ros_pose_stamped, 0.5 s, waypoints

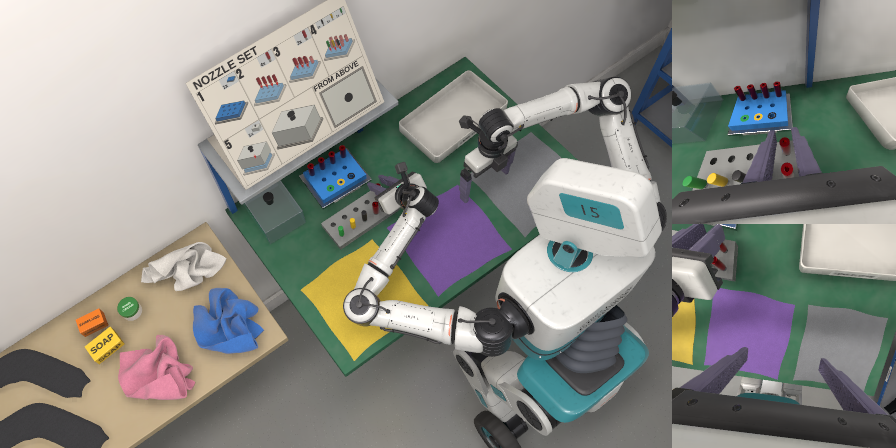R 371 -24 175, 0 0 -100, 0 -100 0, 128. L 593 166 85, 77 0 -64, 0 -100 0, 28. Base. Camera -244 720 1763, 42 -20 -88, -58 -81 -9
right_pose: {position: {x: 0.3713, y: -0.0238, z: 0.1749}, orientation: {x: -1.000, y: 0.000, z: 0.000, w: 0.001}}
right_gripper: {position: 0.1280}
left_pose: {position: {x: 0.5933, y: 0.1659, z: 0.0845}, orientation: {x: -0.906, y: -0.001, z: -0.423, w: 0.001}}
left_gripper: {position: 0.0277}
base: {forward: 0.0000, left: 0.0000, turn_left: 0.000}

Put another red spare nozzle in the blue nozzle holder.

right_pose: {position: {x: 0.3714, y: -0.0238, z: 0.1747}, orientation: {x: -1.000, y: 0.000, z: 0.000, w: 0.001}}
left_pose: {position: {x: 0.5932, y: 0.1660, z: 0.0590}, orientation: {x: -0.906, y: 0.002, z: -0.423, w: 0.000}}
